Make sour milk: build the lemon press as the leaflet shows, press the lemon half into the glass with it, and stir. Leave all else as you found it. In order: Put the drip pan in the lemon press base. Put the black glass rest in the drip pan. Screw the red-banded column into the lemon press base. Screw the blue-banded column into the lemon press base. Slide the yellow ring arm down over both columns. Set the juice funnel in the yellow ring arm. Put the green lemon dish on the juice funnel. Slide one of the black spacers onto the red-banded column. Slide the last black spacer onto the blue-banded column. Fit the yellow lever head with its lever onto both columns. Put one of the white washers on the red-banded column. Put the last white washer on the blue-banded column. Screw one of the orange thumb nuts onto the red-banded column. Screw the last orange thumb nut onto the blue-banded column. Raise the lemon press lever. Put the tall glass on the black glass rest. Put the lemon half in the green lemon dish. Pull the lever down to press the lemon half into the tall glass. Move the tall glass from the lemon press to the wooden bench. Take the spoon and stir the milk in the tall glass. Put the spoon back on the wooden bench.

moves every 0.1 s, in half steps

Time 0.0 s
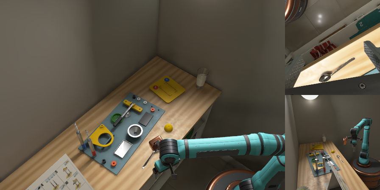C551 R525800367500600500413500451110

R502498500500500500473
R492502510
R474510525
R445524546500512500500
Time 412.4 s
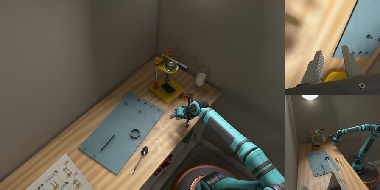C551 R543817458451583527413453485034

R410510404523424470500
R412510404523424470500
R412510404523424472500
R412508404523422472500
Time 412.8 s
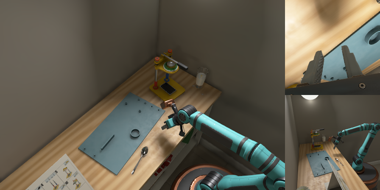C551 R529819442457588519422474442034

R412508402523420470500
R412508400523416470500
R411508396523412468500
R411508396521410468500
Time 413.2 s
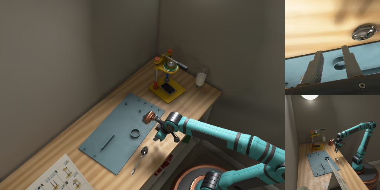C551 R515821426466593514457497410034

R413508395519410468500
R415508397517410469500
R419508398515408469500
R422508402513408467500
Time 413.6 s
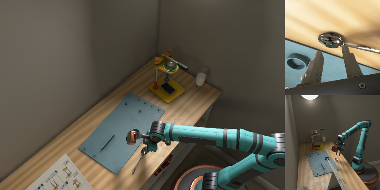C551 R501822409478597510509512401034

R427508407509408468500
R432510412505406469500
R441510419501406471500
R451512429498410474500
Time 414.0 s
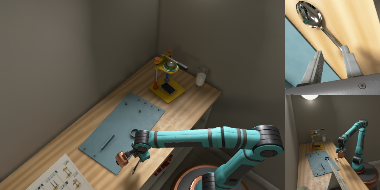C551 R490824395491599506561510421034

R464512443494418479500
R477514461491432483500
R488510478492450489500
R496506489493472495500
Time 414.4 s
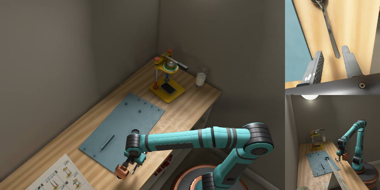C551 R486826389499600501586501450034

hold
hold
hold
hold
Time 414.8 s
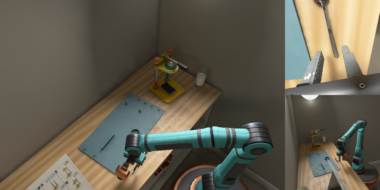C551 R486826389500600500588500452034

hold
hold
R504498501
hold
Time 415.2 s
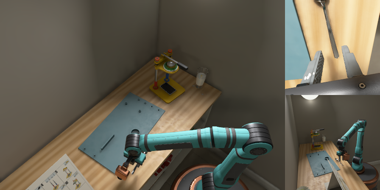C551 R486826389500600500588500452034

hold
hold
R504516499
R504534499
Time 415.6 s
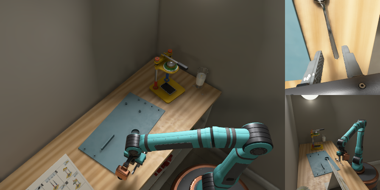C551 R486828389500600500588500452034

R504552499
R502554500
R504548499
R502536500
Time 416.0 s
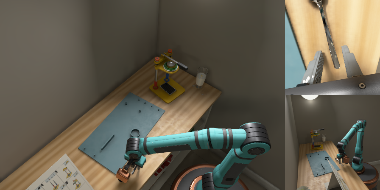C551 R486837389500600500588500452034

R502522500
R502510500
hold
hold
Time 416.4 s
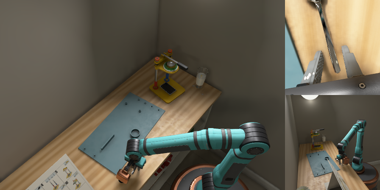C551 R486839389500600500588500452034

R502496500500500500466
hold
hold
hold
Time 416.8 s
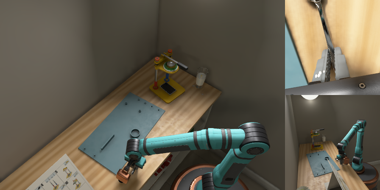C551 R486839389500600500588500452010

hold
hold
R504476499
R504454501
